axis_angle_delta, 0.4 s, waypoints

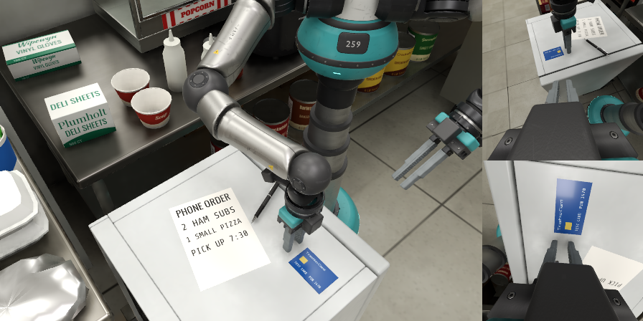R 442 -99 877, -3 -3 -100, 71 -70 0, 21. L 356 99 1003, 37 -61 -70, -86 -51 -2, 14. Camera 885 -154 1616, -66 -8 -75, -11 99 0

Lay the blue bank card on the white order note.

right position: 5.9 6.1 -0.4; rotation: 0.89 0.05 0.45 0.2; gripper: 2.1
left position: 0.1 0.0 0.0; rotation: -0.19 0.98 0.04 0.1
